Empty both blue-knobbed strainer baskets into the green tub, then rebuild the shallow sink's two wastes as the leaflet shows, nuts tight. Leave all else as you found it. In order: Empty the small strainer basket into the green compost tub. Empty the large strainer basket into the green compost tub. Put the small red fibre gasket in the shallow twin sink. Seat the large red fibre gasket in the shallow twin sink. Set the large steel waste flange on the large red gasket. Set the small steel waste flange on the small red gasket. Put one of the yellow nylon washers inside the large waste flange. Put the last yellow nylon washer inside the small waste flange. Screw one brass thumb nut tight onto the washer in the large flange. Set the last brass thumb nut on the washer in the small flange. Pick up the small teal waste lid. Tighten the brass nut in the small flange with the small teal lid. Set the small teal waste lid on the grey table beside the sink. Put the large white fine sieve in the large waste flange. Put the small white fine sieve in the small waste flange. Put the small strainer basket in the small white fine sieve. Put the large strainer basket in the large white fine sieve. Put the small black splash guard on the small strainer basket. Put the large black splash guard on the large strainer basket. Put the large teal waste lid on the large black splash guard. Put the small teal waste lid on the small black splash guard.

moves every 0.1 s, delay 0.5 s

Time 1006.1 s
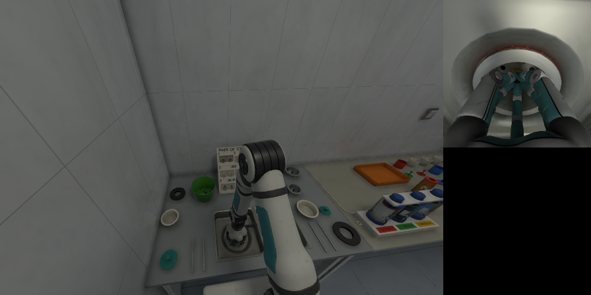C534 R520723347500600500424500435010t500487647i512496647m508511647r493510647l488496647e526561324

R501508499500553501500
R501509499500553500500l502500500
R500509498500553500500t500500501m500500501
R500509498500553500500
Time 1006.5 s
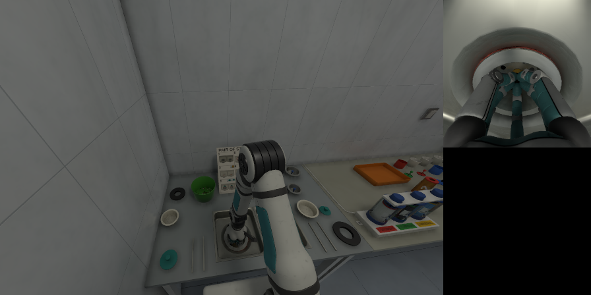C534 R520723347500600500400500498009t500487647i512496647m507511647r493510647l487496647e526561324

R500509498499553501500
R500509498499553501500t500499500
R500509498500553500500i501500500r501500500l503499500
R500509498500552500500
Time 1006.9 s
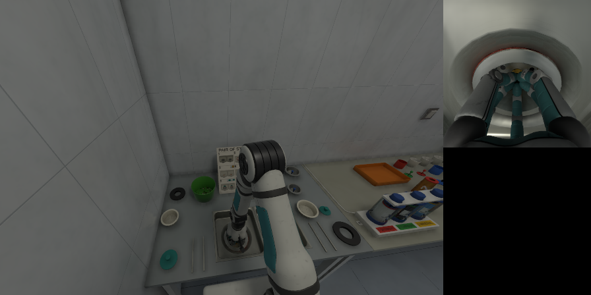C534 R520723347500600500435500576009t500488646i512496646m508510646r492510646l487496646e526561324

R500509498500553501500r501499500
R499509498500553501500
R499509498499553501500
R499509499499553501500l503498500
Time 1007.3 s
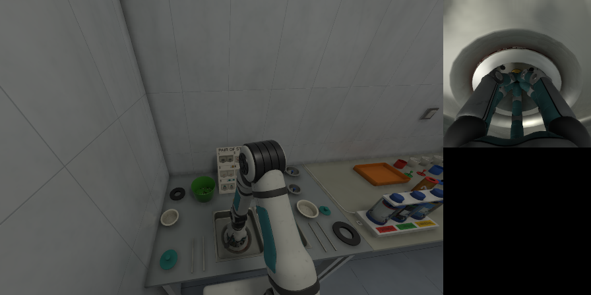C534 R520723347500600500498500600009t500488646i511496647m507510647r492510647l487497647e526561324

R499509499500553500500m499499500
R498509499500553500500
R498509499500554501500r500499500
R499509500500553501500i499500500l503497500
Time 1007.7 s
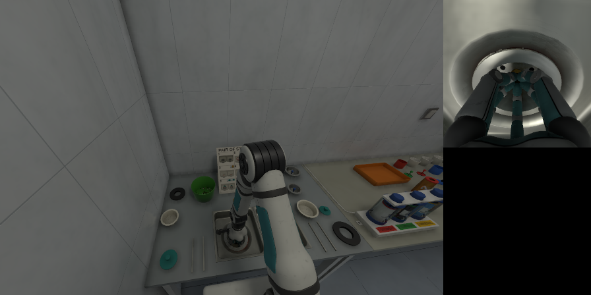C534 R520723347500600501576499565010t500487646i512496646m508511647r493511647l488497647e526561324

R499509500500552500500
R499509500500549500500r499499500
R499509500501541501500m498499500l502497500
R499509500501523501500
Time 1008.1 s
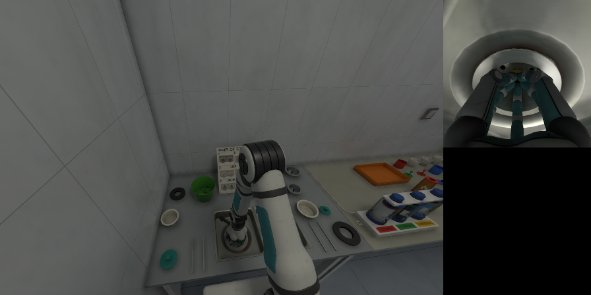C534 R520723347501600500600499493010t500487646i512496647m508511647r493511647l488497647e525561324

Rm497499499
R499509500500502500500i498500500
Rr498499500l502496500
R500509500r498498500
